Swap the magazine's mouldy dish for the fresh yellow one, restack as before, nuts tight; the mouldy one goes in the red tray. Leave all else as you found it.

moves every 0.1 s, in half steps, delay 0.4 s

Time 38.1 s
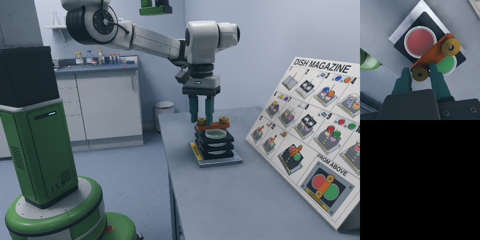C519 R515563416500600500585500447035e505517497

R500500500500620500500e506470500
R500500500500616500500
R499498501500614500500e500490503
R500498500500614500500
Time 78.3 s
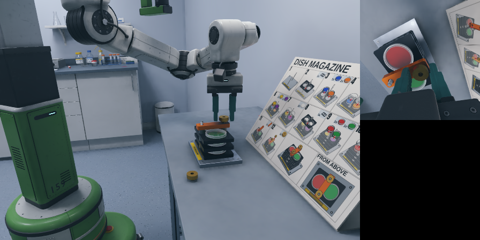C519 R531562418500600500599500489035e504529492

R500498500500618500500
R499498499500618500500
R499500499500618500500e503480503
R500500500500618500500
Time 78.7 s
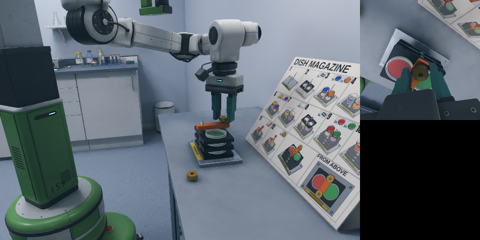C519 R531562418500600500570500429035e507512497

R500498500500618500500
R500498500500618500500
R500500500500618500500e497508503
R500500500500616500500
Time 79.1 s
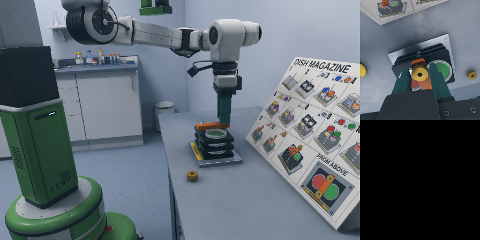C519 R531562418500600500490500401035e507507497

R500500500500616500500e499504501
R500498500500618500500
R500498500500618500500
R500500500500618500500e499506501
